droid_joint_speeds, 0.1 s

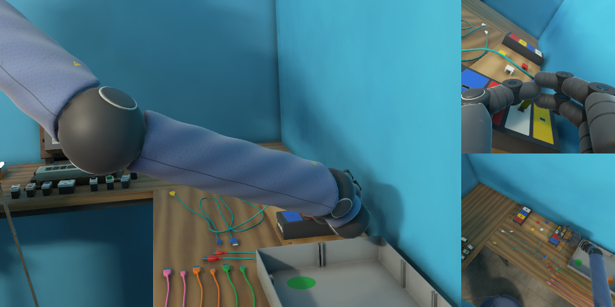R joints 43 46 -66 68 -26 52 96, 865 -224 97, 24 96 -12, 85 -14 50, 0, tips 0 -7 159, 15 4 161, -15 5 160. Torso joints 862. Base. Camera 340 -1481 537, 23 94 -24, 97 -25 -6

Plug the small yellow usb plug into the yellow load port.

[0.00, -0.02, -0.01, -0.02, 0.00, 0.00, -0.01, 1.00, 0.000, 0.000, 0.000, 0.000, 0.000, 0.000, 0.000, 0.000, 0.000, 0.000, 0.000, 0.000, 0.00]
